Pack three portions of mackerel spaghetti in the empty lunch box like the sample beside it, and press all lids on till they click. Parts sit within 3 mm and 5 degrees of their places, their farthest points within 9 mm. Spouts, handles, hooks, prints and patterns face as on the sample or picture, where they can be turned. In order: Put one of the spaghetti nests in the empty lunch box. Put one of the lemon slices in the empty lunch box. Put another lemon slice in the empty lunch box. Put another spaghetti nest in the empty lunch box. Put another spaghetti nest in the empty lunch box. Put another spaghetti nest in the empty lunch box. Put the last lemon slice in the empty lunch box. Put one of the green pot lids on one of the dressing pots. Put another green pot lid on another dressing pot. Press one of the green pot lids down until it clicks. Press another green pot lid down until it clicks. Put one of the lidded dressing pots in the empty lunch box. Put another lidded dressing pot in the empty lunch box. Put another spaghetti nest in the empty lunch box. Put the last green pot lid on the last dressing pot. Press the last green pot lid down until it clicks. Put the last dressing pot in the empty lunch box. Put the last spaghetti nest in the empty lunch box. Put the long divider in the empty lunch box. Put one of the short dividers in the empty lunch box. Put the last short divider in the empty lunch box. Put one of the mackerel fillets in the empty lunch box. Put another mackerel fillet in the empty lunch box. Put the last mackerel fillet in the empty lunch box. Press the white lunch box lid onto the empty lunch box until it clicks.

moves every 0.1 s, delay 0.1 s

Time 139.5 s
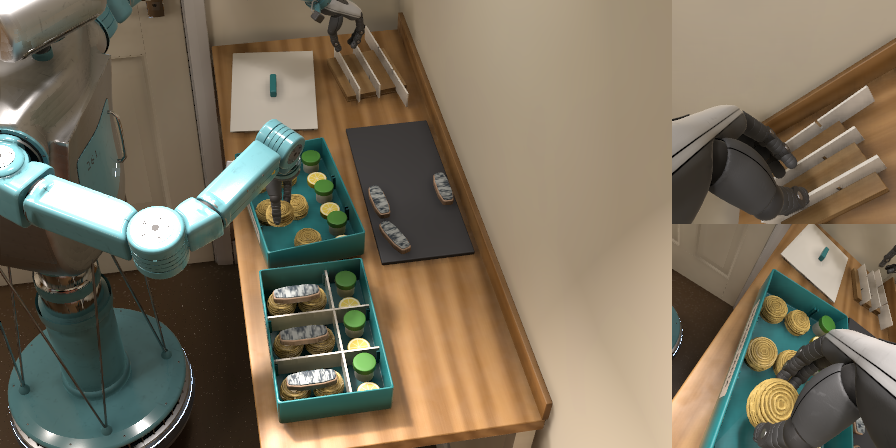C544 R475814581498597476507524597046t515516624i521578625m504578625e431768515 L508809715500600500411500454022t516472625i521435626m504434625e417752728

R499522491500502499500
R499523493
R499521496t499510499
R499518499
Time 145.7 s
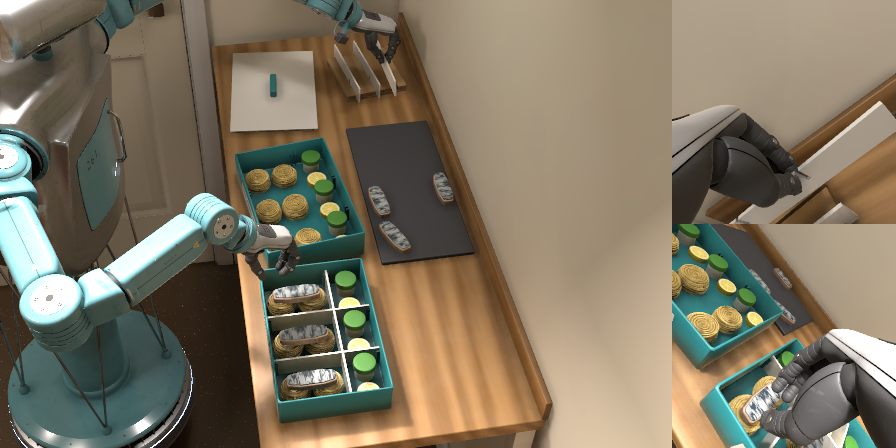C544 R474809538499600500588500547021t515529624i521565625m504565625e398768480 L530812703517598505406518470000t514460624i521449625m505446625e431754717

L479497448501500495500
L479497448501501495500e507497492
L480498448501501496500e511496487
L480497448501500496500e513496484
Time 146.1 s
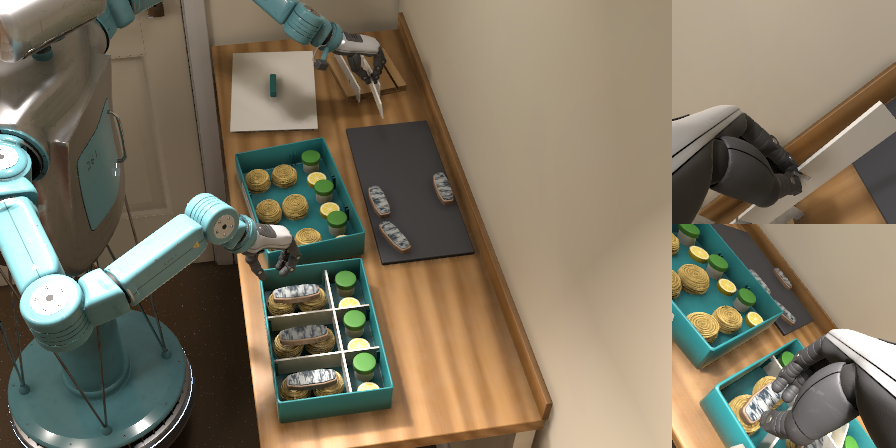C544 R474809538499600500588500547021t515529624i521565625m504565625e398769480 L521810681525597508408526470000t514460624i521449625m505446625e432752716

L480498449501500496500e516498479
L480498449502501496500e518498474
L479498449502501495500e518498472
L479497448501500495500t511450464e519499467
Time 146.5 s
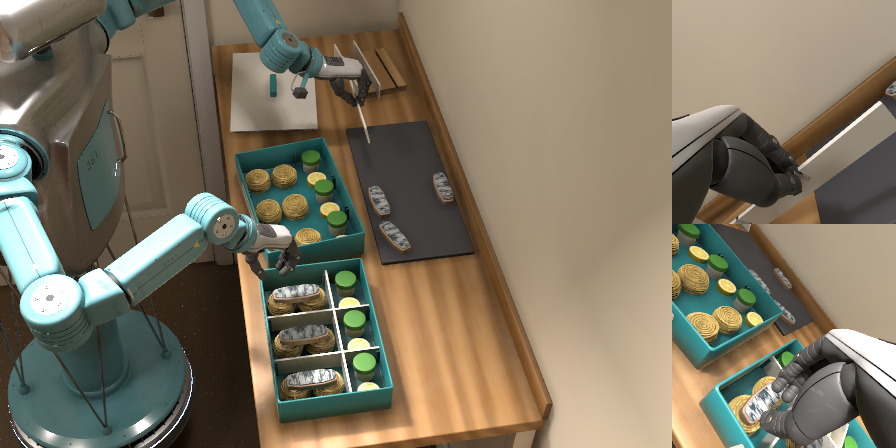C544 R474809538499600500588500547021t515529624i521565625m504565625e398768480 L513809659531595510410533472000t514460624i521449625m505446625e438751707

L480497448501500496500e519500463
L480497449502501496500e518501458
L480498449502501495500e516502456
L480497449501500495500e513501454
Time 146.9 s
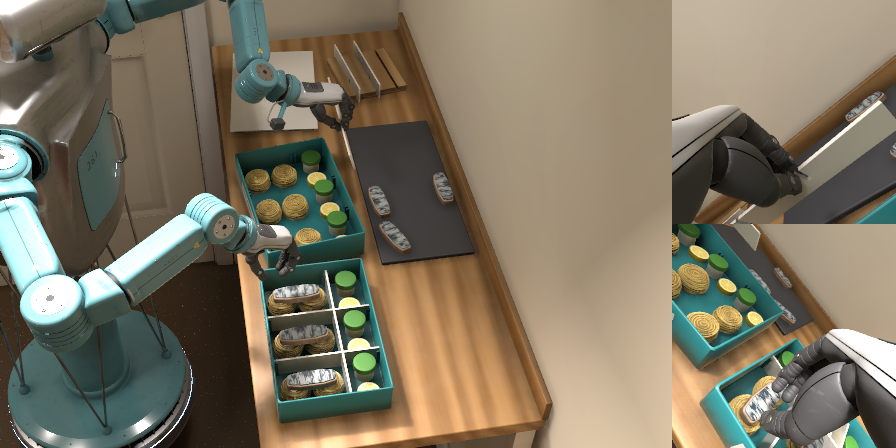C544 R474810538499600500588501547021t515529624i521565625m504565625e398769480 L504808636538592512412540473000t514460624i521449626m505446625e446751692

L480498449501500496500e511503451
L480498449502500496500e507504449
L480499450502501495500e504508450
L482499454501501495500e500507453
